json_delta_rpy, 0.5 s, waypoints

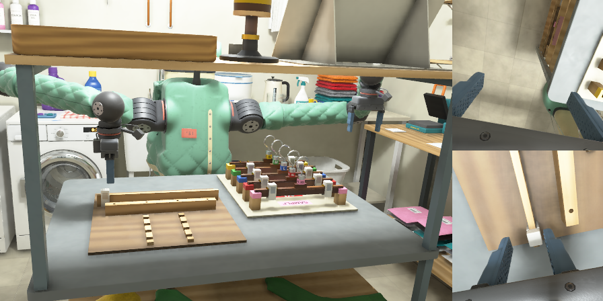R 656 -365 98, -1 0 -100, 100 0 -1, 42. L 516 564 208, 0 0 -100, 0 -100 0, 110. Base. Camera 1830 -345 500, -93 26 -26, 26 97 5

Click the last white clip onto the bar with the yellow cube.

{"right": {"position": {"x": 6.3, "y": -16.1, "z": -42.6}, "rotation": {"roll": -0.3, "pitch": -0.1, "yaw": 0.0}}, "left": {"position": {"x": 0.0, "y": 0.1, "z": -0.4}}}
